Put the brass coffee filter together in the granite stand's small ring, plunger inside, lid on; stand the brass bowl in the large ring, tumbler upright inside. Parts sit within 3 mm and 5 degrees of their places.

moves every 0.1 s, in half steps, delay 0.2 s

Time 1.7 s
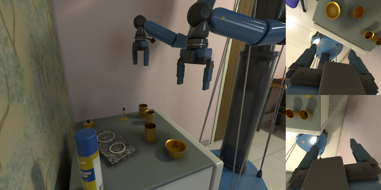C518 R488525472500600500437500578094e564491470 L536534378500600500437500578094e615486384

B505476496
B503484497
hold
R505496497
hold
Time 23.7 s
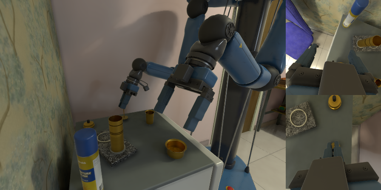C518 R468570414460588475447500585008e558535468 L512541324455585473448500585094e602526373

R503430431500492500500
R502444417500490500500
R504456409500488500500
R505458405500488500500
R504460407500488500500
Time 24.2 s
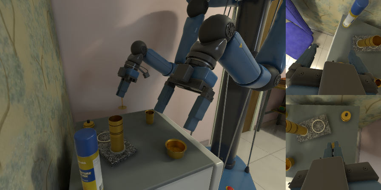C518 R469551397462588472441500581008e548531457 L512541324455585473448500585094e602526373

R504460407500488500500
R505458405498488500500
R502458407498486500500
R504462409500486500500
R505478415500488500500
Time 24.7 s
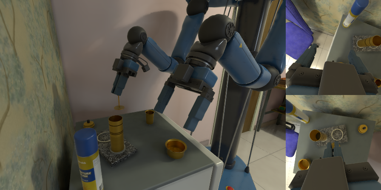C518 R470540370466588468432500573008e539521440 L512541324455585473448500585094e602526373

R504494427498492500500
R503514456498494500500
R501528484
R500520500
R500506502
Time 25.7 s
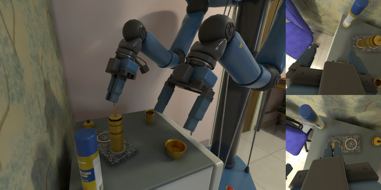C518 R470540352469588465426500567008e536514431 L512541324455585473448500585094e602526373

R500516502
R500522502
R500532500
R500540500
R500544500
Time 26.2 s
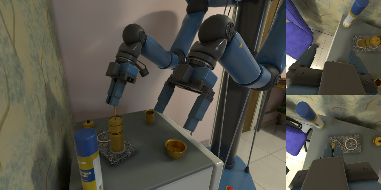C518 R470545352469588465426500567009e537515433 L512541324455585473448500585094e602526373

R502544500
R502532500
R500518500
R500506500
hold
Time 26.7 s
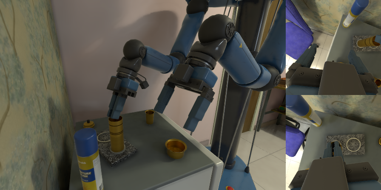C518 R470555352469588465426500567009e538517434 L512541324455585473448500585094e602526373

hold
hold
R500502500500500500510
R500502500500500500508
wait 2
R500500500
hold
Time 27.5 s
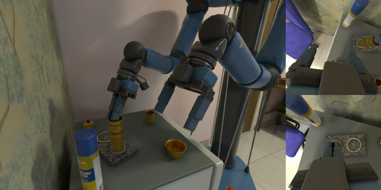C518 R470556352469588465426500567018e538517434 L512541324455585473448500585094e602526373

hold
hold
R502484502
R499468506
R487462522500504500500
R476470540500508502526
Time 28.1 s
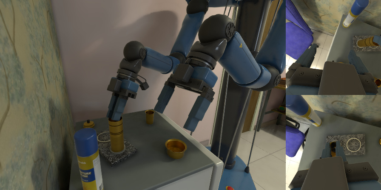C518 R470554353469588465426500567017e538517434 L512541324455585473448500585094e602526373

R460498557500510502500
R448526569498510502500
R442538574498512502500
R444538575498512502500
R445538573497512504500
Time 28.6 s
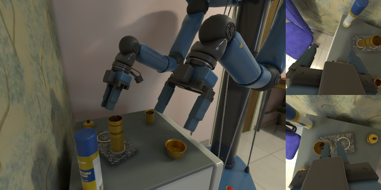C518 R460553367465587467431500573035e536520442 L512541324455585473448500585094e602526373

R445538573499512504500
R445538573499512504500
R445538573497512504500
R445538571498512502500
R450534568500512502500
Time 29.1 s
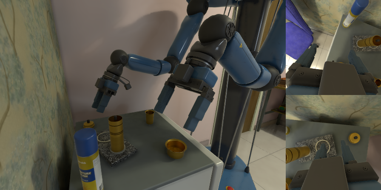C518 R444564387459586469440500580043e533523451 L512541324455585473448500585094e602526373

R461524551499510504500
R475518532500506502500
R489508516
hold
hold
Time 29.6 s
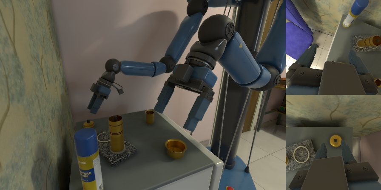C518 R434571401455585472447500585043e530523455 L512541324455585473448500585094e602526373

hold
R491520492
R478540486
R474546485
R476544485500500500460
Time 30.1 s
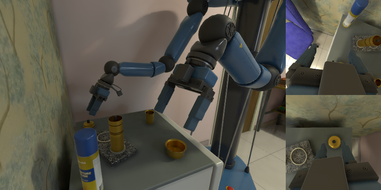C518 R431576400455585472447500585043e528521454 L512541324455585473448500585094e602526373

R484530489500500500460
R493512495500500502460
hold
R502498500500500500468
R500498500
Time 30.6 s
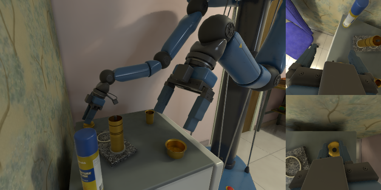C518 R428583397455585472447500585017e523516451 L512541324455585473448500585094e602526373

hold
hold
hold
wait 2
R500482500
R502462498
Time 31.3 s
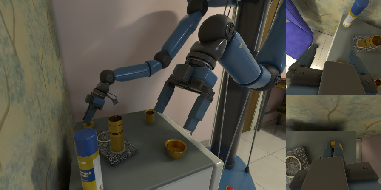C518 R427583397455585472447500585011e523516451 L512541324455585473448500585094e602526373

R509438494
R518418483500498502500
R533418466498494502500
R548428452498490502500
R556442442497488504500
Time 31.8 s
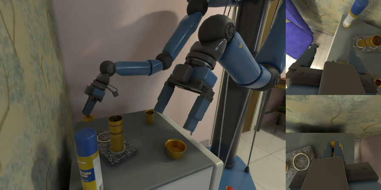C518 R430568395455584471446500584011e527519451 L512541324455585473448500585094e602526373

R564454435497488504500
R566458434497488504500
R566458434497488504500
R566458434497488504500
R566458434497488504500
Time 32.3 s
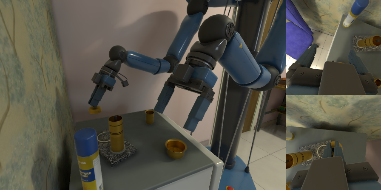C518 R447553378456582464437500578011e535522447 L512541324455585473448500585094e602526373

R566458434495488503500
R564462433496488501500
R559476438498488502500
R551494449498490502500
R533514468498494502500
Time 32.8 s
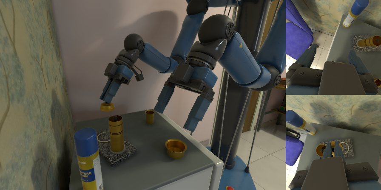C518 R465542359458580457429500570011e541522440 L512541324455585473448500585094e602526373

R513528488
R502520498
R500506502
hold
hold
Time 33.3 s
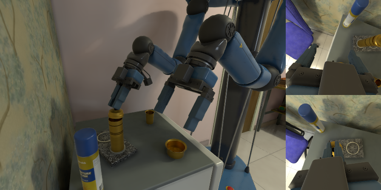C518 R471546353459579455426500567011e543523440 L512541324455585473448500585094e602526373

R500508502
R500514502
R496510499
R495504497
R496502497
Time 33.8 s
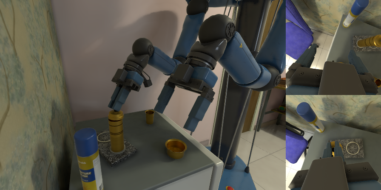C518 R471548353459579455426500567011e543523440 L512541324455585473448500585094e602526373

R500504498
R498506498507500493500
R498506498515500487500
R498508498512500490500
R500512500
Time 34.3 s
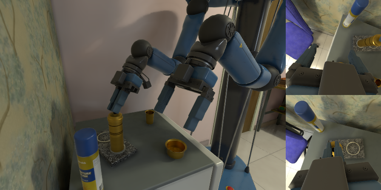C518 R470549353461582458426500567011e541520437 L512541324455585473448500585094e602526373

R502512502
R502510502
R502506502
R500502502
R500502500
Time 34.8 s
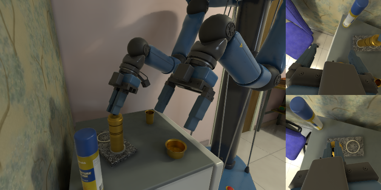C518 R470550353463584460426499567011e540519436 L512541324455585473448500585094e602526373

hold
hold
R500500502500500500517
hold
R500500500
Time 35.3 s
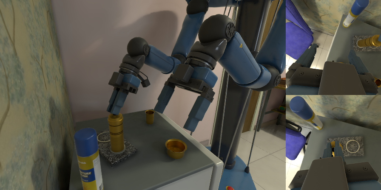C518 R470550353464585461426499567011e540519436 L512541324455585473448500585094e602526373

hold
hold
hold
hold
R507484507
R517468516500498500500
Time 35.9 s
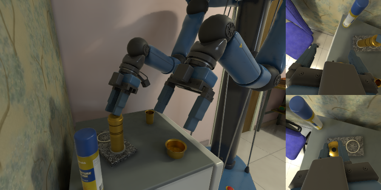C518 R470550353464585461426499567028e540519436 L512541324455585473448500585094e602526373

R542462523500494500500
R566468525502490500540
R582506516502484498540
R591544504503480496540
R592562498503478496540
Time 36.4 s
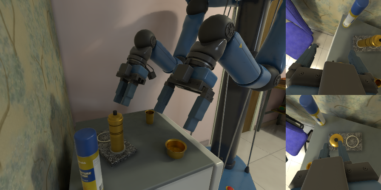C518 R481543358466585459422499563028e547525441 L512541324455585473448500585094e602526373

R593562496503476496540
R594562498505476497540
R594562498504476499529
R592560498502478498500
R586556499502478498500
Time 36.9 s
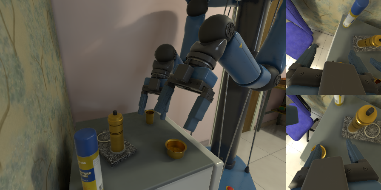C518 R507560357478587456410499544086e559532451 L512541324455585473448500585094e602526373

R567544499502482498500
R545530501502488498500
R522514500
hold
hold
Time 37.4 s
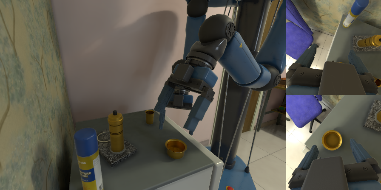C518 R526572357486588455404499530094e565534456 L512541324455585473448500585094e602526373

hold
hold
R496522489
R492542478
R491550474
R493548476
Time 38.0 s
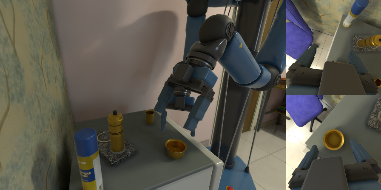C518 R525576355486588456404500530094e564533454 L512541324455585473448500585094e602526373

R495530485
R499512494
hold
R500500500
R500500500498500500460
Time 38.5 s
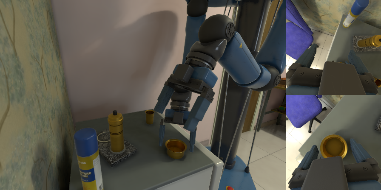C518 R524585351486588456404500530094e563532451 L512541324455585473448500585094e602526373

R500500500500500500460
R500498500500500500460
R500498500
R500500502500500500460
R500500502500500500490
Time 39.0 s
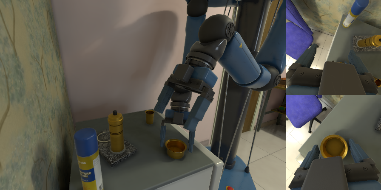C518 R524584351486588455404500530074e563532451 L512541324455585473448500585094e602526373

R500500500500500500490
R500500500500500500490
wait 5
R500482502
R496464507
R482456529500498500500
R466460557500496500500
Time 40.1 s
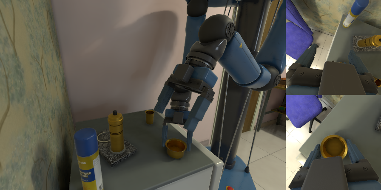C518 R524582351486588455404500530074e563532451 L512541324455585473448500585094e602526373

R454474577500496500500
R448488586500496500500
R448494589500496500500
R446496585500496500500
R438496577500496500500
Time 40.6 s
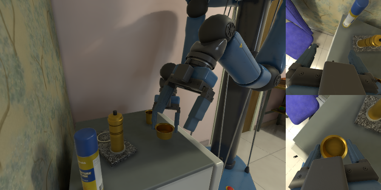C518 R512575370488588454403500526074e564535463 L512541324455585473448500585094e602526373

R426496565500496500500
R412494533502494502500
R403494505502494502500
R404496479500496500500
R408496461500496500500
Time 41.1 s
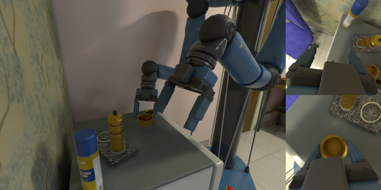C518 R492574385490588454402500521074e555534463 L512541324455585473448500585094e602526373

R409492455
R409492453500496502500
R415498455
R424506460500498500500
R452518474500498500500
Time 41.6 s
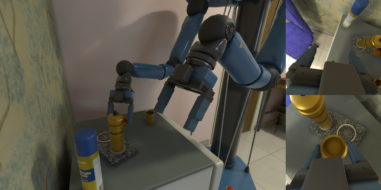C518 R466574375492588454401500517074e533521448 L512541324455585473448500585094e602526373

R482526488
R498518498
hold
hold
hold
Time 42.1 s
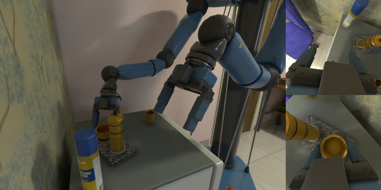C518 R457578370493588454401500516074e526515443 L512541324455585473448500585094e602526373

hold
hold
hold
R500498498
hold
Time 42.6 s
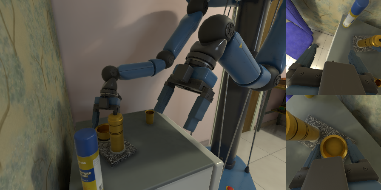C518 R457578370493588454401500516074e526515443 L512541324455585473448500585094e602526373

hold
hold
R500502500
R500506500
R502506500
R502508502
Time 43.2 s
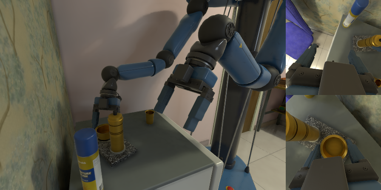C518 R457579370493588454401500516074e525514443 L512541324455585473448500585094e602526373

R502508502
R500504500
hold
hold
hold
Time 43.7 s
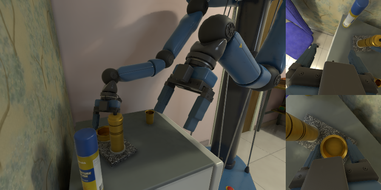C518 R457581370493588454401500516074e525514443 L512541324455585473448500585094e602526373

hold
R502500500500500500510
hold
hold
hold
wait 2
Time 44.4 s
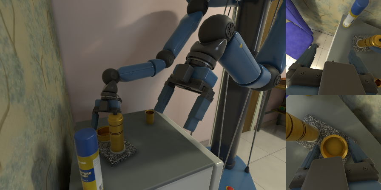C518 R457581370493588454401500516084e525514443 L512541324455585473448500585094e602526373

R501484506
R504464513
R513446525500504500500
R527436538500508500494
R551454551498514500500
R570480557496522499500
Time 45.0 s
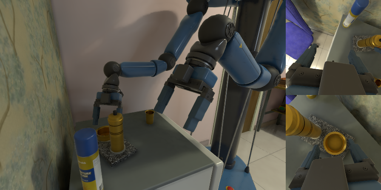C518 R460570375491588454402500519084e531520448 L512541324455585473448500585094e602526373

R580494559498526502500
R580496559498526502500
R580498559496526499500
R580498559496526499500
R580498559498526502500
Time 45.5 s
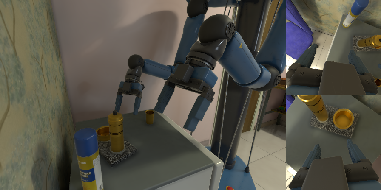C518 R481567391479587455409500541078e556534464 L512541324455585473448500585094e602526373

R580498559498524502500
R580496557498524502500
R575496554498524502500
R555498542498518502500
R535500527498510500500
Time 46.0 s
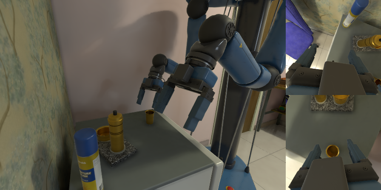C518 R503566407467585459421500562078e579537483 L512541324455585473448500585094e602526373

R518500514
R504500503500502500500
hold
hold
R494520491
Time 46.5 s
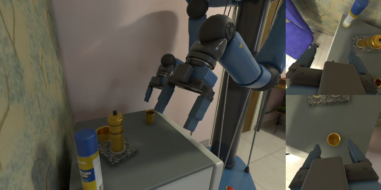C518 R508566411465585460425500566078e584536488 L512541324455585473448500585094e602526373

R483542482
R480548478
R480546478500500500460
R487530485500500500460
R495512495500500500460
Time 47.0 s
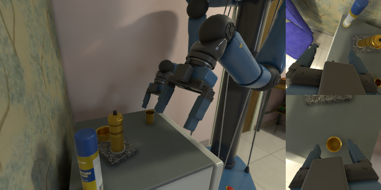C518 R504576406465585460425500566078e581537485 L512541324455585473448500585094e602526373

hold
R500500500500500500460
R500500500500500500460
R500500500500500500460
R500500500500500500490
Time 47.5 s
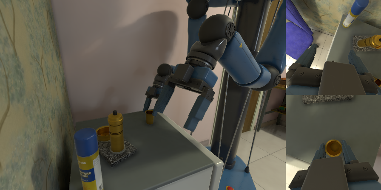C518 R503578405465585460425500566047e580537484 L512541324455585473448500585094e602526373

R500500500500500500490
R502500500500500500490
hold
R500500500
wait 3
R498482500
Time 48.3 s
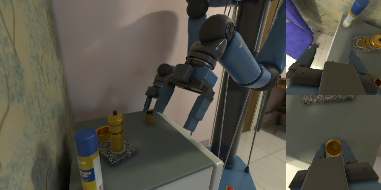C518 R503578405465585460425500566046e580537484 L512541324455585473448500585094e602526373

R493462495
R470450476500502500500
R443452456500506500500
R423464444500508500500
R415474436500506500500
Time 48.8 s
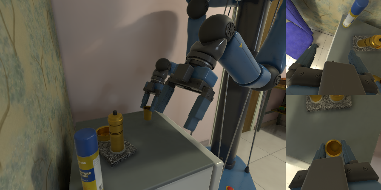C518 R496568400464585461426500567046e573537477 L512541324455585473448500585094e602526373

R415478436500506500500
R415478436500508500500
R417480437500508502500
R417480437500508502500
R419484437500508500500
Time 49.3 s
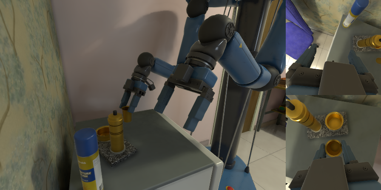C518 R472562382462585464431500572046e551532457 L512541324455585473448500585094e602526373

R426490442500506500500
R450510464
R479526484498502502500
R496520497
hold
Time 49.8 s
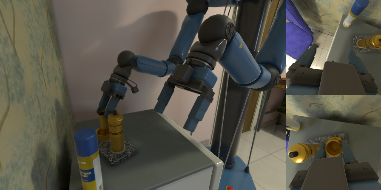C518 R456563370460585465435500576046e538523445 L512541324455585473448500585094e602526373

R502500500
hold
R500502500
R500516500
R500530500
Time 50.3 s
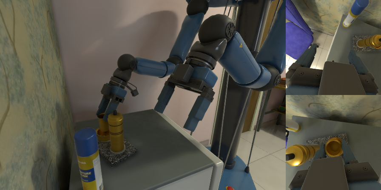C518 R456564370460585465435500576046e538523445 L512541324455585473448500585094e602526373

R502534502
R502532502
R500524500
R500514500
hold
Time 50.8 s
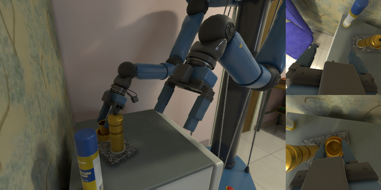C518 R456573370460585465435500576046e538523445 L512541324455585473448500585094e602526373

R502502500
hold
hold
R500502500500500498515
hold
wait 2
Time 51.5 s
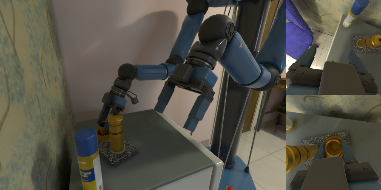C518 R456573370460585465435500576046e538523445 L512541324455585473448500585094e602526373

hold
hold
hold
hold
R505484505
R512466511
